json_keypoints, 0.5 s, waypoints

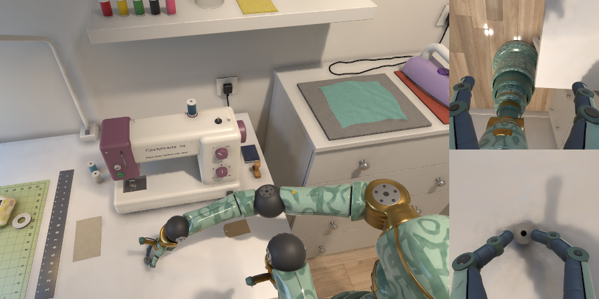R 646 -271 19, 59 -1 -81, -1 -100 0, 15, tips 0 -15 94, 0 11 94. L 354 -53 221, 0 0 -100, 0 -100 0, 83, tips 0 50 96, 0 -49 97. Camera 508 168 922, -13 -67 -73, -98 19 0
{"right": {"points": [575.7, -270.3, 115.8, 646.5, -253.6, 18.8, 646.1, -288.3, 18.7], "thumb": [0.0, -14.8, 94.2], "index": [0.0, 10.8, 93.8]}, "left": {"points": [354.4, -53.1, 341.5, 354.1, -104.5, 221.4, 354.2, -1.3, 221.6], "thumb": [0.0, 49.7, 96.4], "index": [0.0, -49.3, 96.7]}}

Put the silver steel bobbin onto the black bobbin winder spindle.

{"right": {"points": [574.2, -271.2, 107.3, 648.5, -244.1, 12.9, 647.8, -299.1, 12.6], "thumb": [0.0, -23.7, 96.2], "index": [0.0, 21.7, 97.2]}, "left": {"points": [354.4, -53.2, 341.6, 354.2, -104.7, 221.5, 354.3, -1.5, 221.6]}}
